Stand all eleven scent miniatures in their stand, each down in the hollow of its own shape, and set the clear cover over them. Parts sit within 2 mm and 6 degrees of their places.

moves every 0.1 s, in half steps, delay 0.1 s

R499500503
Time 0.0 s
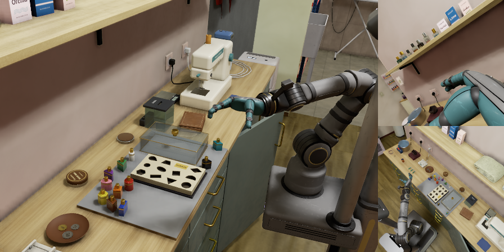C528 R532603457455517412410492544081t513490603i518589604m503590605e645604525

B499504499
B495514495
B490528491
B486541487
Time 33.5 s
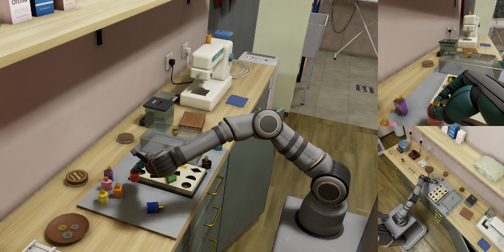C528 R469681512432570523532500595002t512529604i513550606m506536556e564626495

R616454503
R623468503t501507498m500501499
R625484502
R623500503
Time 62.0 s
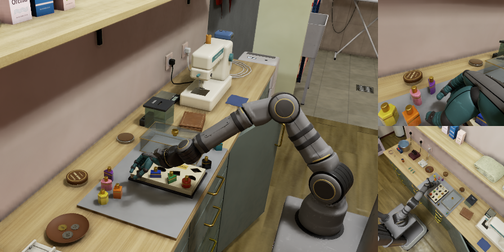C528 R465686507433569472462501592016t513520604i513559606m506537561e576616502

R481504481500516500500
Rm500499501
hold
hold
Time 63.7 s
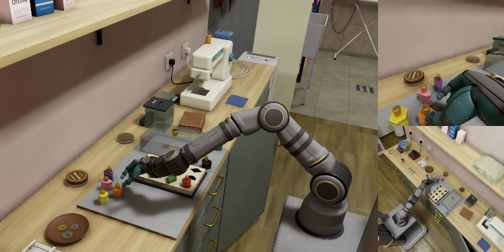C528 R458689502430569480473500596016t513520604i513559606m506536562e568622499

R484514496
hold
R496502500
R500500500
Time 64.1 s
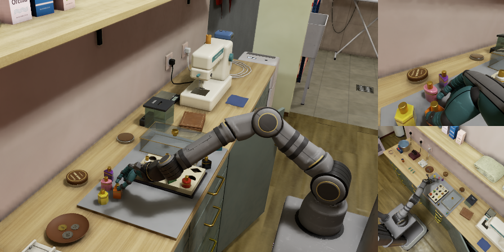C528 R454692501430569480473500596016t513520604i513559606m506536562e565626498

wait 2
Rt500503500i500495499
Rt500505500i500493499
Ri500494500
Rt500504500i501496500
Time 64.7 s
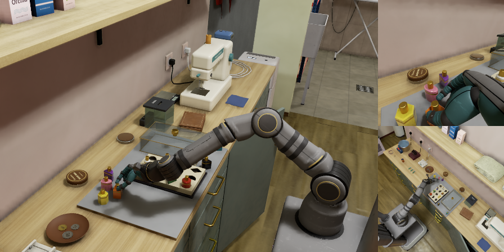C528 R454692501430569480473500596011t513522604i513555605m506536562e565626498

Rt500504500i501495500
Rt500504500i501495500
Rt500504500i500495500
Rt500501500i500499500
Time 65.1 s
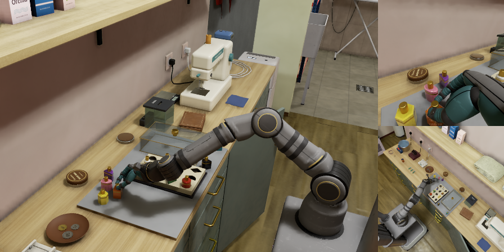C528 R454692501430569480473500596004t513526605i514550606m506536562e565626498

Rt500505498i500495498m500500499
R501500502t500507498i501494497m500500497
R501498502t500508498i501492498
R501490502i501493498m500500497
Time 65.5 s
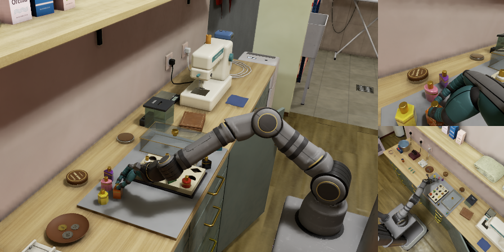C528 R454692501430569480473500596003t513527604i513549605m506536561e565626498

R504478502m500500497
R508462505
R515448510
R530438519m500500497
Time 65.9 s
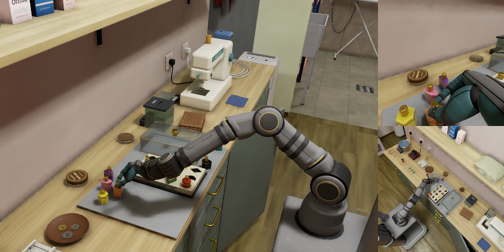C528 R455689501430569480473500596003t513527605i513548605m506536557e566624498

R548434530
R569438541
R584446550500502500500
R594460556
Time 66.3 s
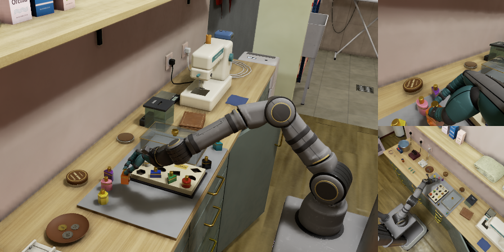C528 R462678506430568480473500596003t513527605i513548605m506537555e575615499

R598474558
R601488560
R601498560
R599512560
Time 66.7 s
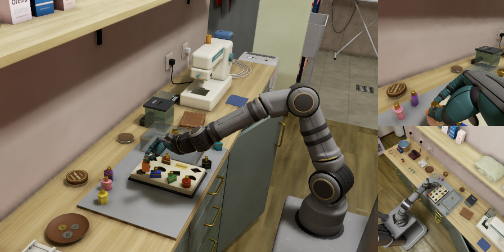C528 R479673516429568481473500596003t512527605i513548605m506537555e589605497

R594522556
R580534548
R566540540500502500500
R547542528
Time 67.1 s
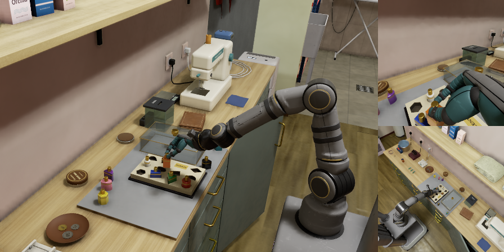C528 R495676525430568481474500596003t512527605i513548605m506537555e599601494

R529540518
R515532510
R505522504
hold
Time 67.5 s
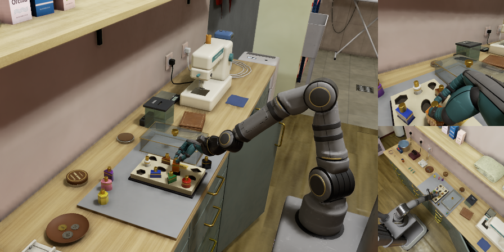C528 R502683529429568481474500597003t512527605i513548605m506537555e600601498

R501504502
hold
hold
hold
R498500501
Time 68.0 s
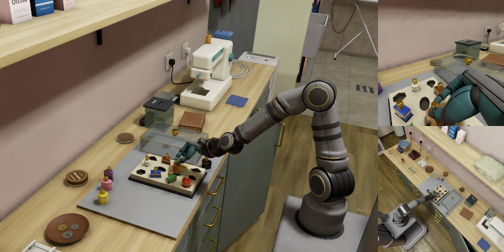C528 R502684529429568481474500597003t512527605i513548605m506537555e600602499

R498504501497492499500
R497506502497486499500
R499510503497488499500
R499512503
R500514500t502508498m500501499
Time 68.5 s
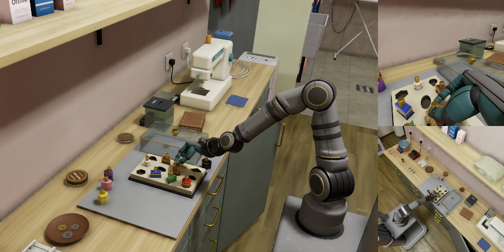C528 R502685529431568476469501595003t512527605i513548605m506537555e601603502

R498514501
R500514500
R500514500
R500512500
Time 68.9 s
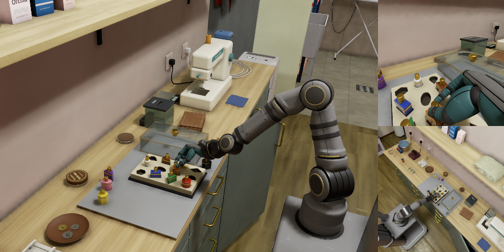C528 R502688529431568476468501595003t513527605i513548605m506538554e600604504

hold
hold
Rt500507498i501494498
Rt500503499i500497499
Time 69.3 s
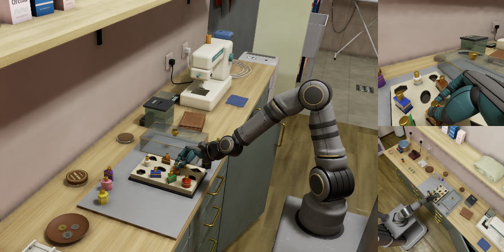C528 R502689529431568476468501595003t513527605i513548605m506538554e600605506

Rt500499500i500501500
R499498503t500499500
R497492502t500498500i500502500
R493484500t500498500i499502500
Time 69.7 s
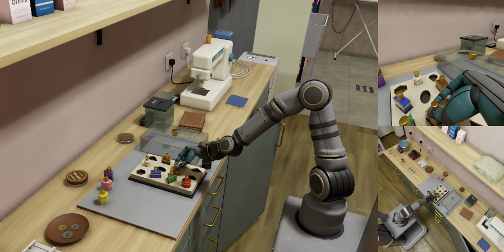C528 R502689529431568476468501595005t513526605i513549606m506538554e600605506

R476476491t500496500i499504500
R456474485t500493500i500509500m500500503
R431478471499500503500t500496500m500500504e463508492
R415482460i500505500e449516493
